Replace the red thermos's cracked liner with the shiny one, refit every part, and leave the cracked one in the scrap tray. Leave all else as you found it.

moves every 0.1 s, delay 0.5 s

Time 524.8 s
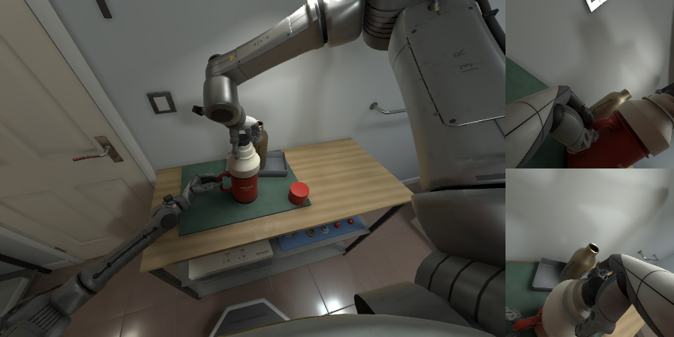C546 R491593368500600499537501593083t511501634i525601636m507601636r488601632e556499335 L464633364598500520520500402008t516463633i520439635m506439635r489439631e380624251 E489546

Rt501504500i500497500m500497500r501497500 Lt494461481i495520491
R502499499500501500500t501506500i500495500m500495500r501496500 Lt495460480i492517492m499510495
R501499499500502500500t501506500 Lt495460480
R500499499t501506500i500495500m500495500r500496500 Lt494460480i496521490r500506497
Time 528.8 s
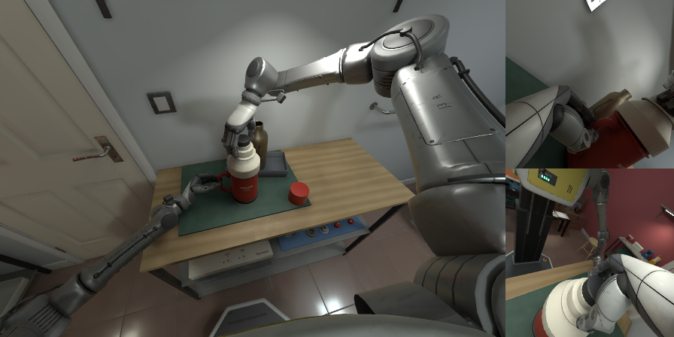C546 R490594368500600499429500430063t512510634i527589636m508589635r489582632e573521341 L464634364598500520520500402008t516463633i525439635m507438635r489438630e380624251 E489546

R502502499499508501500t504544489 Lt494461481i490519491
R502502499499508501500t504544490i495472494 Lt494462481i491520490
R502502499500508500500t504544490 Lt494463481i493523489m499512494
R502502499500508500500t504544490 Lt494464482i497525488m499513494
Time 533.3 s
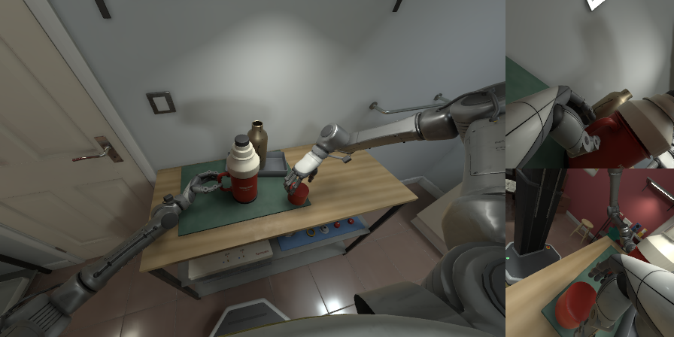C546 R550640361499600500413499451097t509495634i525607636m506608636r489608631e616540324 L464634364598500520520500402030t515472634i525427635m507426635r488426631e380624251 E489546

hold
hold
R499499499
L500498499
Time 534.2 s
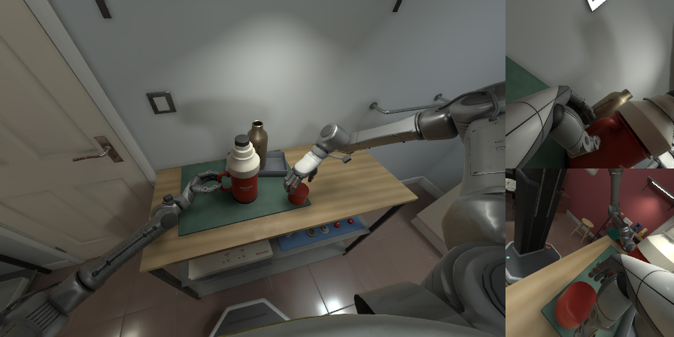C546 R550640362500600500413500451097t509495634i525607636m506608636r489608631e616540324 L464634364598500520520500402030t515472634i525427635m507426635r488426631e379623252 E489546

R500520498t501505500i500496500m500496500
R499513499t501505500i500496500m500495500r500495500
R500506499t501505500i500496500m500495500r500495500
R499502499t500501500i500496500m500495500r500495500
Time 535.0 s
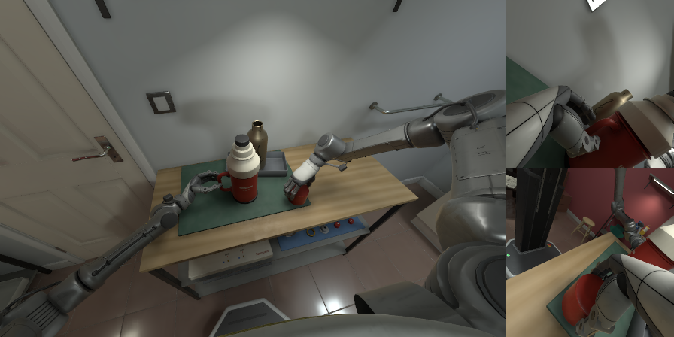C546 R550651361500600500413500452079t511504634i525599636m506600636r489599631e614547326 L464634364598500520520500402030t515472634i525427635m507426635r488426631e379623252 E489546

Rt503545491
Rt503545490i498472497m500484498r500498500
Rt503544490i497471497m500483498
R500498498t503544490
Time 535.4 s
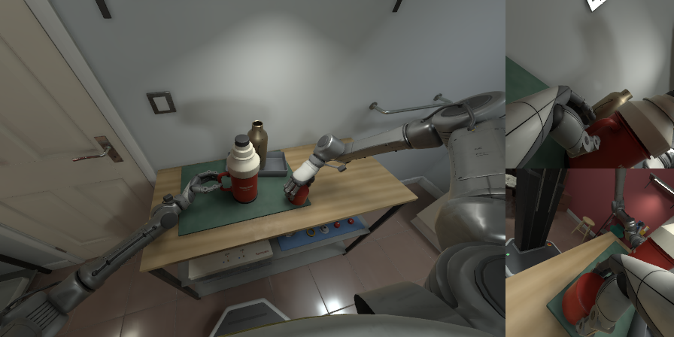C546 R550651361500600500413500452075t511507634i525597636m506599636r489594631e614547327 L464634364598500520520500402030t515472634i525427635m507426635r488426631e379623252 E489546

R500496499t503544490r500494500
R500489499t503544490
R498480499t503544490r500494500
R494468499t503545490
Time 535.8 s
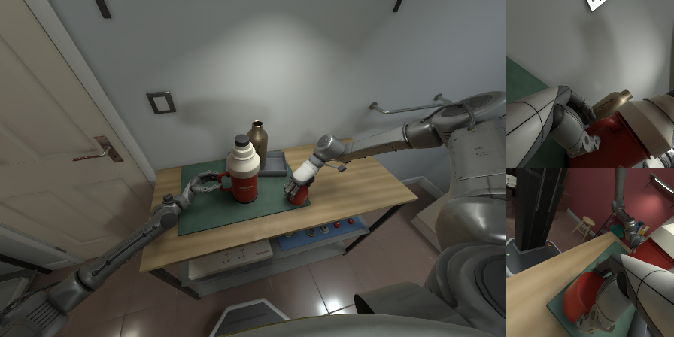C546 R550651361500600500413500452073t512509634i526598635m507599635r489594631e614547327 L464634364598500520520500402030t515472634i525427635m507426635r488426631e379623252 E489546

R490458500t503545490
R485453501t503545490
R482451501t503545490r501495499
R480451501t503545490e491472501
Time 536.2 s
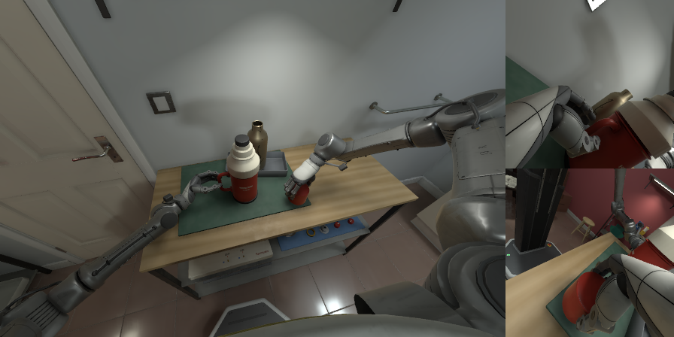C546 R550648361500600500413500451073t512508634i525597635m507599635r488593632e614545326 L464634364598500520520500402030t515472634i525427635m507426635r488426631e379623252 E489546

R480451501t503545490e490473501
R479451501t503545490
R479452501t503545490
R479452501t503545490
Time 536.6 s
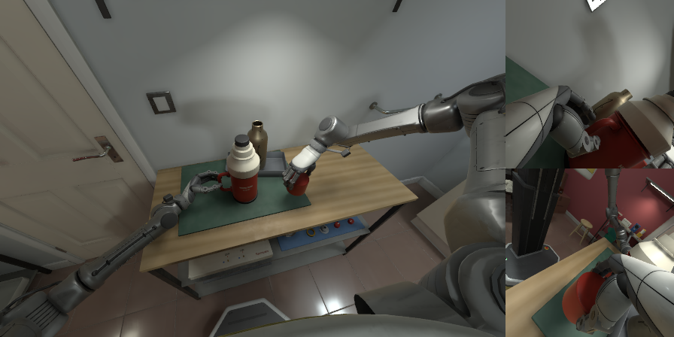C546 R544627362500600501413500451073t512508634i525597635m507599635r488592632e615533324 L464634364598500520520500402030t515472634i525427635m507426635r488426631e379623252 E489546

R478452501t503545490
R478452501t503545490
R479453501t503545490
R479452501t503545490e483480503
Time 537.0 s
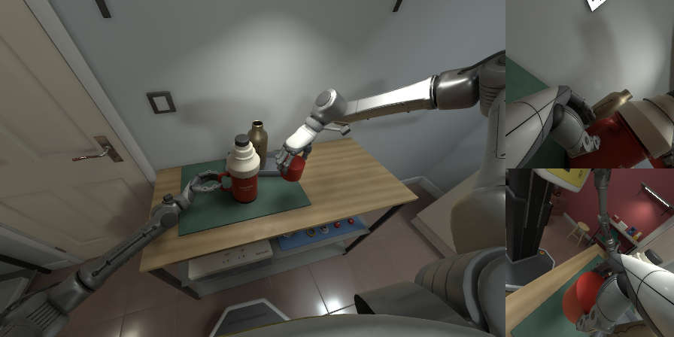C546 R537609363500600501413500452073t512508634i525597635m507599635r489592631e613524324 L464634364598500520520500402030t515472634i525427635m507426635r488426631e379623252 E489546

R478452501t503545490e481478502
R474455502t503545490
R469460502t503545490
R461471503t503545490
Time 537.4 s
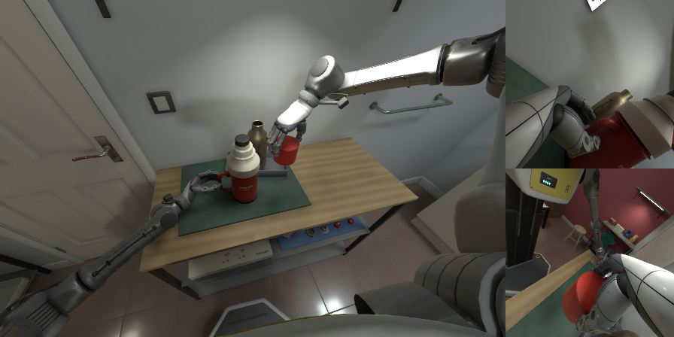C546 R526585364500600500413500451073t512508634i525597635m507599635r489592631e607513323 L464634364598500520520500402030t515472634i525427635m507426635r488426631e379623252 E489546

R454485504t503545490
R452498505t503545490
R454507505t502545490
R466514502t502545490
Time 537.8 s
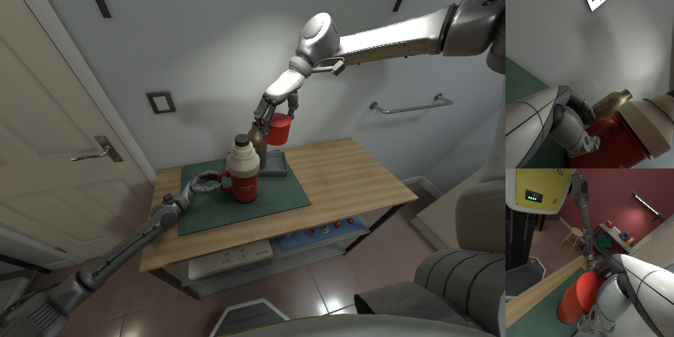C546 R515566365500600500413500451073t512508634i525597635m507599635r489592631e599504325 L464633364598500520520500402030t515472634i525427635m507426635r488426631e379623252 E489546

R482518500501500500500t502545490
R495513499t502545490
R501505499t502545490
R502500499t502545490
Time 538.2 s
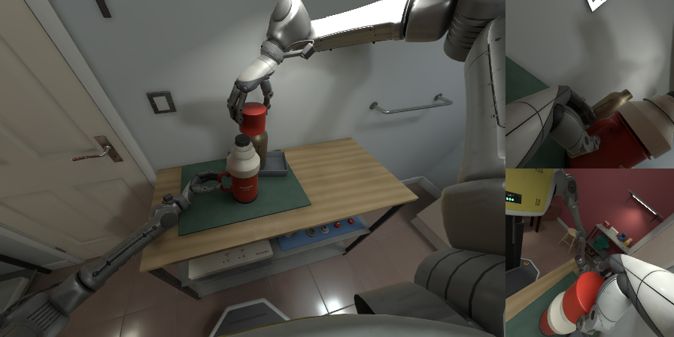C546 R495564368501600500413500451073t512508634i525597635m507599635r489592631e583503332 L464634364598500520520500402030t515472634i525427635m507426635r488426631e380623252 E489546

Rt502545490
Rt502545490
Rt502545490
Rt502545490
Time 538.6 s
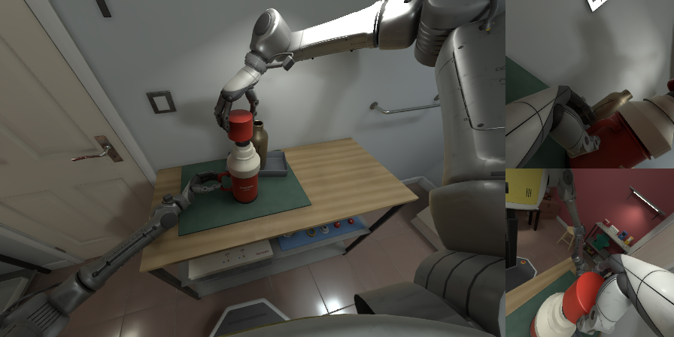C546 R490569368501600500413501451073t512508634i525597635m507599635r489592631e579505334 L464634364598500520520500402030t515472634i525427635m507426635r488426631e380623251 E489546

Rt502545490
Rt502545490
R501500498t502545490
Rt502545490
R501499499t502545490
R502499499t502545490
R504501498t502545490
R506504498499500500500t502545490
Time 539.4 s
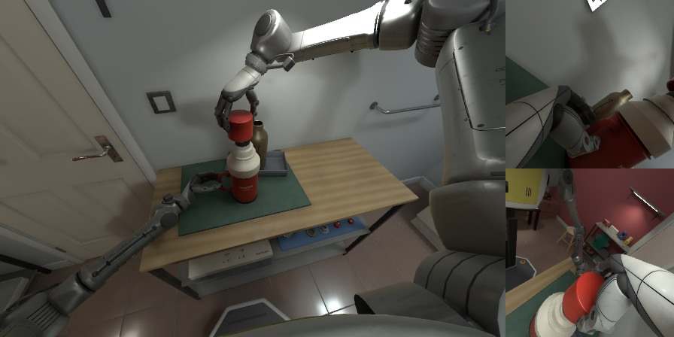C546 R490569368501600500413501451073t512508634i525597635m507599635r489592631e579506334 L464634364598500520520500402030t515472634i525427635m507426635r488426631e379623251 E489546

R504508498t502545490
R502513499t502545490
R500519499t502545490e497508505
R500522498t502545490
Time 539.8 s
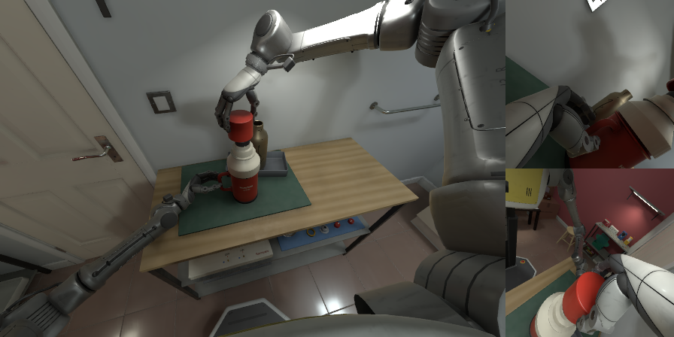C546 R490569368501600500413501451073t512508634i525597635m507599635r489592631e579506334 L464634364598500520520500402030t515472634i525427635m507426635r488426631e380623251 E489546

R500519498t502545490
R501514499t502545490
R501506499t502545490m500484499
Rt502545490
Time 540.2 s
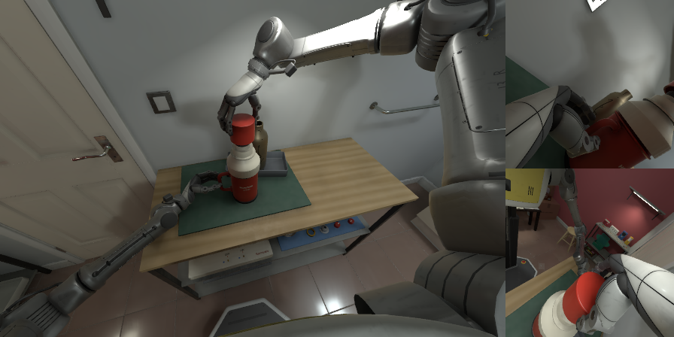C546 R492573368501600499413500451073t512508634i525597635m507599635r489592631e580508335 L464634364598500520520500402030t515472634i525427635m507426635r488426631e379623252 E489546

Rt501545490
Rt501545490
R501501499t501545490
R501506499t501545490
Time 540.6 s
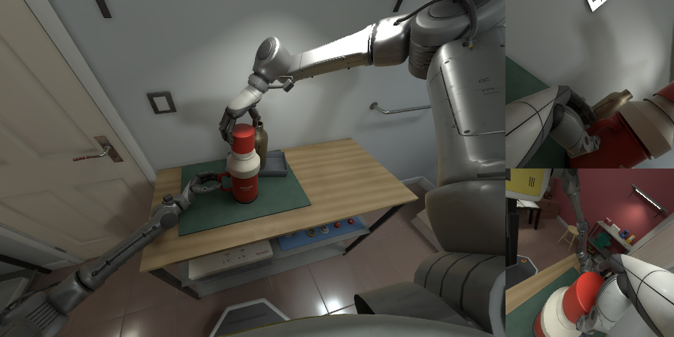C546 R492582368501600499413500451073t512508634i525597635m507599635r489592631e580511336 L464634364598500520520500402030t515472634i525427635m507426635r488426631e379623252 E489546

R501510499t501545490
R500510499t501545490
R500509498t501545490
R501509498t501545490
R501509498t501545490r501496500
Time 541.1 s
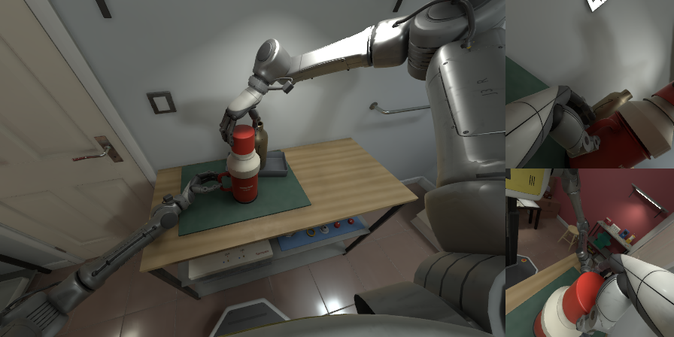C546 R492583368501600499413500451073t512508634i525597635m507599635r489592631e580512337 L464634364598500520520500402030t515472634i525427635m507426635r488426631e379623252 E489546

R501512499t501545490r501497500
R501514499t504546490i498474498m500486498r500496500
Rt504547490r500497500
R502513499t504547490
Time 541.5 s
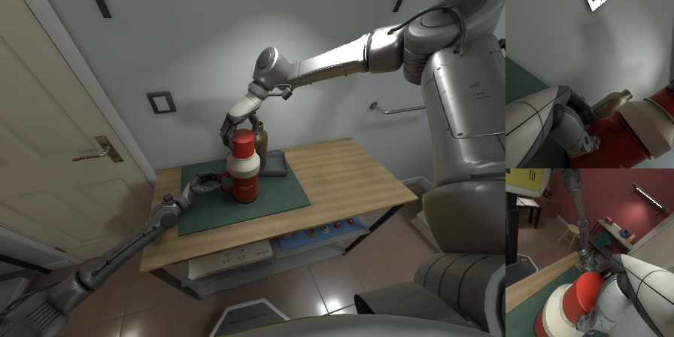C546 R492587368501600499413500451073t512508634i525597635m507598635r489592631e580514337 L464634364598500520520500402030t515472634i525427635m507426635r488426631e379623252 E489546

Rt504547490
Rt504546490
R502511499t504546490
R502507499t504546490
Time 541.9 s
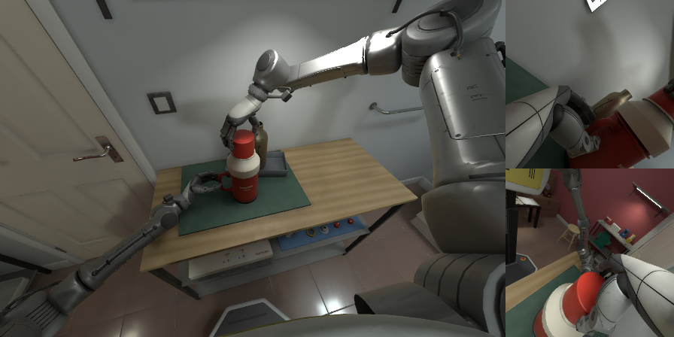C546 R491588369500600500413500452073t511507634i525596635m507598635r489592631e580515339 L464634365598500520520500402030t515472634i525427635m507426635r488426631e379622253 E489546

R501502499t504546490
R501499498t504546490
R501496498t504546490r500496500
R501496498t504546490
R501496498t504546490r500495500
Rt504546490
Rt504546490
